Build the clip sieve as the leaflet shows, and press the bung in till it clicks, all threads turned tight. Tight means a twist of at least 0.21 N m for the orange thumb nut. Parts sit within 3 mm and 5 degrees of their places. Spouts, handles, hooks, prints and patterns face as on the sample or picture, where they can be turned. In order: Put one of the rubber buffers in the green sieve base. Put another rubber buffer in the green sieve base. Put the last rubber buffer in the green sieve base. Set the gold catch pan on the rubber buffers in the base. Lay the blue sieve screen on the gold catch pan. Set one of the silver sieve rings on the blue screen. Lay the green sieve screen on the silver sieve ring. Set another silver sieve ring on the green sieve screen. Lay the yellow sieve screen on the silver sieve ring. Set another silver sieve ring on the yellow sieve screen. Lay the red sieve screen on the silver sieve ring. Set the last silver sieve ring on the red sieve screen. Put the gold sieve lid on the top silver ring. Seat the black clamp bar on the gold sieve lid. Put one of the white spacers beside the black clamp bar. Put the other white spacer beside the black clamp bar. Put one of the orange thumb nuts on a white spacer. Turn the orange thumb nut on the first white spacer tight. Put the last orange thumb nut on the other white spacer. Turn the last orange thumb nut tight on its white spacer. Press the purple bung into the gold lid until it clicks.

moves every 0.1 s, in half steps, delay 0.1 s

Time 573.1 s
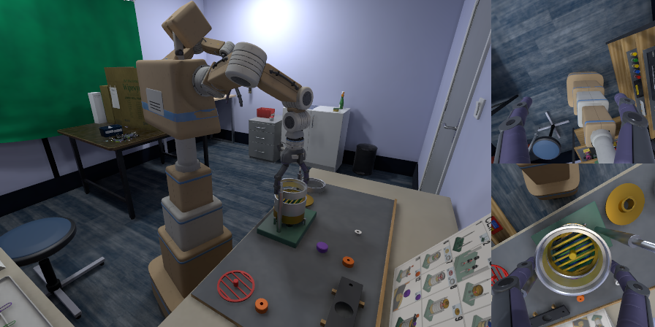C522 R540602446500600501588499547107t500437647i500561647e499501425 L480558636500600500563500422126t500575646i500426647e426475643

R498518500
R498514500
hold
hold
hold
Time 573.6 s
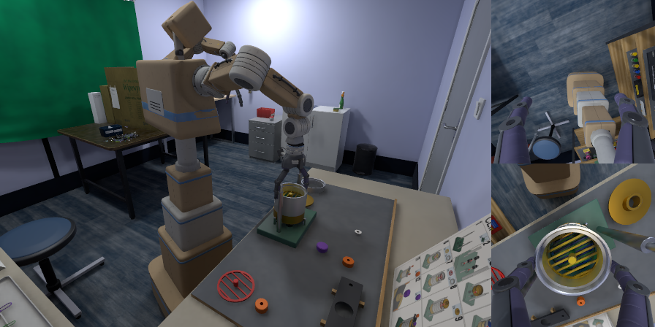C522 R540606445500600500588500547107t500437647i500561647e501503426 L480558636500600500563500422126t500575646i500426647e426475643

hold
Rt500508501i500490501
R498490500t500501500i500500501
R498478500t500498500i500502500
R496468500t500496500i500503500
R496476500t500490500i500509500
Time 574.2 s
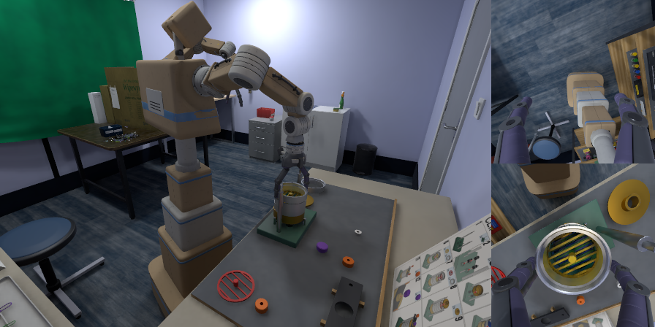C522 R541605446500600500588500547111t500436646i500563647e501502426 L480558636500600500563500422126t500575646i500426647e426475643

Rt500490500i500511500
Rt500494500
Ri500502500
R494494498t500506500i500494500
R479480491500494500500t500513500i500488500
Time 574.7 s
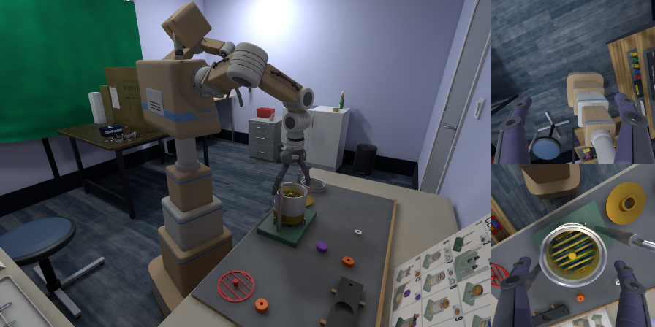C522 R541602446500600500588500547126t500425646i500574647e500501426 L480558636500600500563500422126t500575646i500426647e426475643

R463466482502490500500i500489499
R440462467502484500500t500509499i500490499
R423462454500478500500t500506499i500489499e419464488
R415466446500474500500t500505500i500488500e412464495
R413474443500472500500t500506500i500487500e410468501
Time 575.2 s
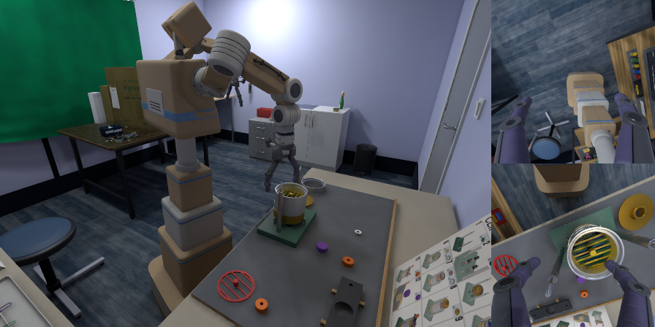C522 R529594438500600500582500557100t500441646i500557646e485494423 L480558636500600500563500422126t500575646i500426647e426474643

R414486434500470502500t500507500i500487500e418476504
R422500430500470502500t500508500i500488500e434488505
R434516425500470500500t500508500i500488500
R448530427500472500500t500508500i500488500
R460542426498474500500t500508500i500488500
